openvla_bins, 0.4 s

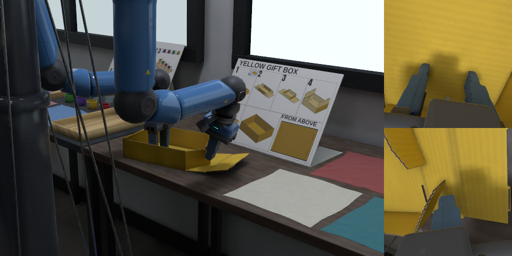R 54 77 1482, -24 81 54, 81 47 -34, 0. L -105 69 1629, -1 96 28, -50 24 -83, 50. Base. Camera 553, 1 -96 -29

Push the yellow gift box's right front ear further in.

123 128 131 128 128 128 4 128 134 129 128 128 128 136 128 128 128
